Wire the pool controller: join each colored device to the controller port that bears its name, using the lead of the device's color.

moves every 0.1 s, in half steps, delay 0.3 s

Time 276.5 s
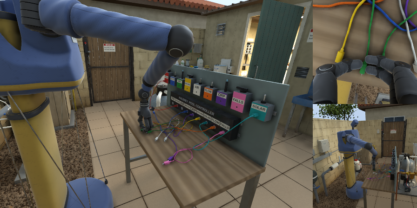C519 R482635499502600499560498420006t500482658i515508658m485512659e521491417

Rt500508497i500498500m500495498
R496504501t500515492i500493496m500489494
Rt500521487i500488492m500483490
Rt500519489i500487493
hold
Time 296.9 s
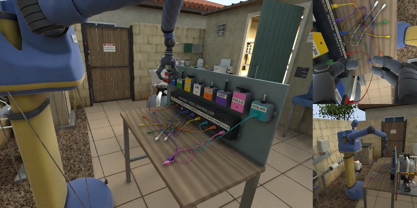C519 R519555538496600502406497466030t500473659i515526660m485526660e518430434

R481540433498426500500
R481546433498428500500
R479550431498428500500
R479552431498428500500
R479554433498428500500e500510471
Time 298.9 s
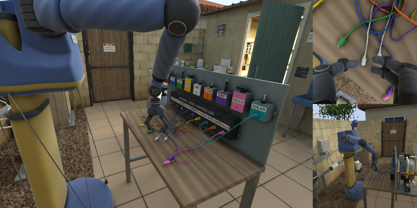C519 R504626472508600497596491474030t500473659i515526660m485526660e517474389

hold
hold
R498506500500510498500t500503500i500496500m500496500
R498514498501518496500t500504500i500495500m500495500
R498528498499524496500t500504500
R498534498499526496500t500503500i500495500m500495500
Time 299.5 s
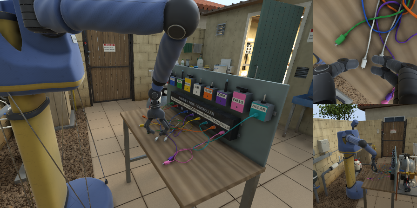C519 R504628472508600497596491472029t500473659i515525660m485525660e517476389

R498532500499518496500t500503500i500495500m500495500
R500518500t500503500i500495500m500495500
R498508500503502505500t500504500i500495500m500495500
R498504498506500511500i500495500m500495500
R500504498507500514500t500503500i500495500m500495500
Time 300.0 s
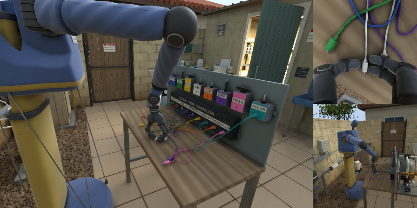C519 R504635471511599495590488457017t500478659i515518660m485518660e517482392

R502502498507500514500t500498500i500495500m500501500
Rt500498501i500495500m500501500
Ri500495500
Ri500495501
Ri500495500
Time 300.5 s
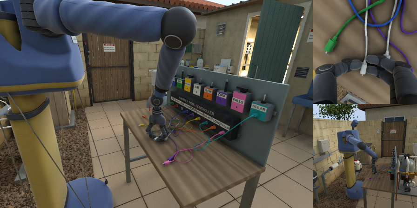C519 R504636471501600500590500456009t500480658i515510660m485514659e515482385

Rt500502500i500499500
Rt500510496i500495496m500494497
Rt500517492i500489493m500488494
Rt500521488i500484490m500483491
R496498501
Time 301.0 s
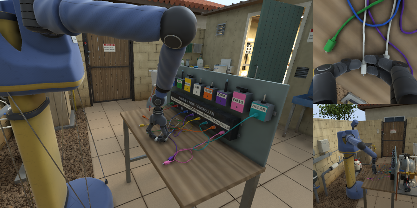C519 R504636471501600500590500456007t500481658i515508660m485515660e515482385

R495490497e499492496
R490478490500502502500m500483491e496484489
R484464468500508500500t500516491i500485492m500486493
R476460444500516500500t500513492i500488493m500488494
R474468417500528500500i500487493
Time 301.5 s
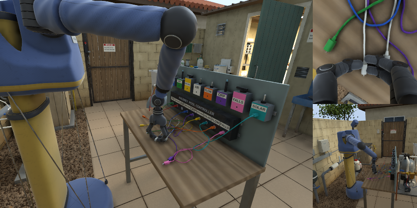C519 R504635470500600500590500456004t500484657i515508660m485514659e515480384

R474476405500538500500t500514492m500487494
R475474420500546502500e440512392
R480464445500554502500t500515492i500486492m500486493e446514414
R489458471498558500500e467498449
R495452495498558500500t500517490i500485491m500485492e486482477
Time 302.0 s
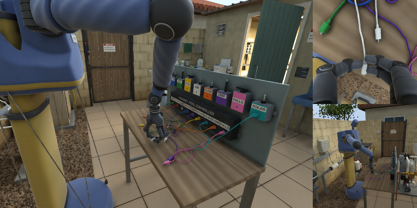C519 R498627451500600501577500436004t500484658i515508660m485514660e503478359

R497450514500558502500t500519488i500483489m500483490
R500452522500558502500t500520488i500482489m500482490
R502458531498558500500
R505462538498558500500
R507466546500558500500e520492533
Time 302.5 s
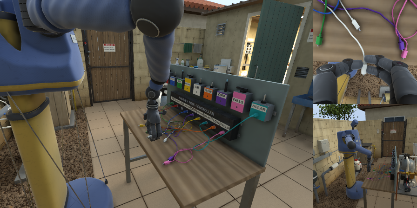C519 R497616447500600501533501405003t500484658i515507661m485514660e499475353

R508470551500560500500e523492537
R509474557500560500500e526494542
R509478559500558502500e527496548
R510480561500558502500
R511482565500558500500
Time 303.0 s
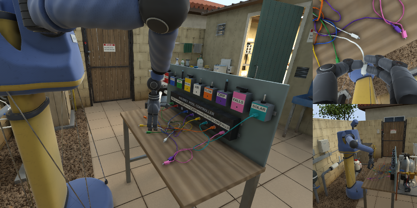C519 R499607459500600501478501402003t500485658i515507661m485514660e505473363

R509486567500558500500e529492561
R511488569500558500500e529486569
R513488570500558498500
R515488570500558498500
R515490568500558500500
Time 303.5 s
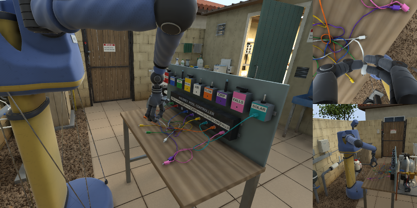C519 R502603476500600500431500428003t500485658i515507661m485514660e514470380

R517494567500558500500
R517496567500558500500
R519496567502558500500e513510556
R522498565502558498500
R524500564500558498500
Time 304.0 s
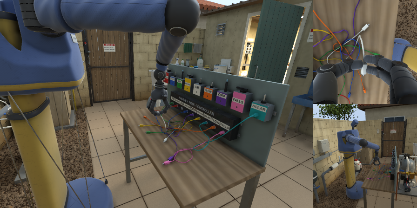C519 R507601494500600500403500474003t500485658i515507660m485514660e519474397

R524502562500558500500
R527508560502558500500
R529510559502558498500
R533512558500560498500e504524550
R535514560500558498500e504524554
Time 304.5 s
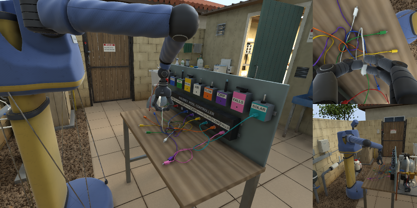C519 R513602511500600501404499528003t500485658i515507660m485513660e522478411

R540516563500558498500e502528553
R549520563500556498500e500530559
R555520564503552496500
R554518556503540496500
R547514540500526498500
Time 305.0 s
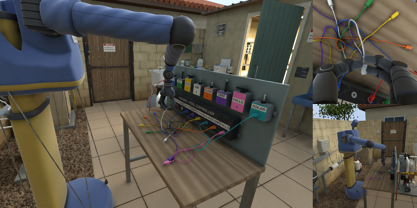C519 R525607529500600501437500578003t500485658i515507660m485513660e522485427

R534508525500512498500
R521502516t500519488
R509500506t500517490i500485491m500484492
R502498502500500498500t500515492i500487493m500486493
Ri500487492
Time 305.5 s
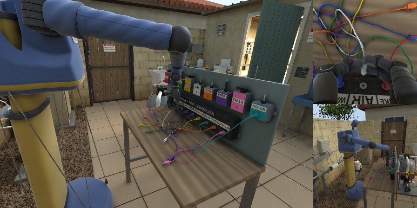C519 R536611539501600501456500590003t500485658i515507660m485513661e522489437

Rt500515491
hold
R503498505
R509500508500498502500
R516502511
R522502514498496502500
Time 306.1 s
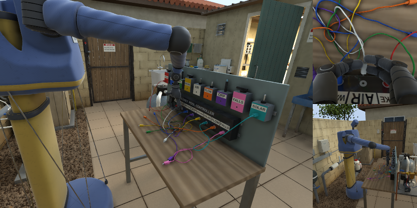C519 R537612540502600501456500590003t500484659i515507661m485513661e522489437

R520500514
R516498511
R513498507500500500500
R511496506
R511496506
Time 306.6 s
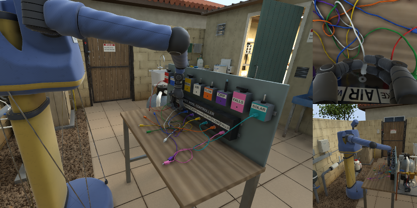C519 R542613543500600500454500589003t500484659i515507661m485513661e521489442

R509496508
R505496505t500517489i500485491m500484491
Rt500519488i500484490m500483490
Rt500521487i500482489m500481489
hold
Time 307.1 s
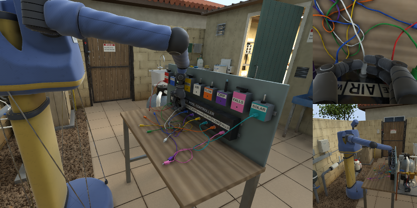C519 R545613544500600500454500589003t500484659i515507660m485513661e521489444

Rt500521486
R509494506501500496500
R515492509504500493500e502492502
R518490512
R520490512503500496500
